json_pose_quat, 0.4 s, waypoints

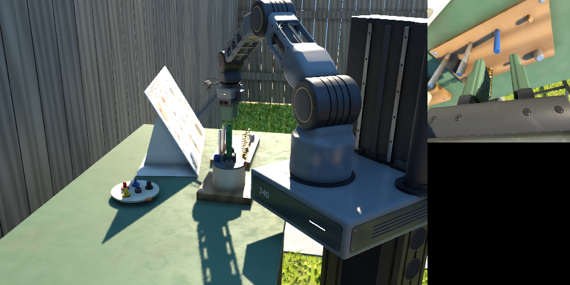R -62 -560 125, 0 -1 -100, -86 -51 0, 30. Base. Camera 759 678 561, -49 -80 -34, -85 52 0
{"arm": {"position": [-0.062, -0.560, 0.125], "rotation": [0.003, 0.870, -0.493, 0.001], "gripper": 0.030}, "base": [0.000, 0.000, 0.000]}

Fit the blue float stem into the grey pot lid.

{"arm": {"position": [-0.054, -0.570, 0.102]}}
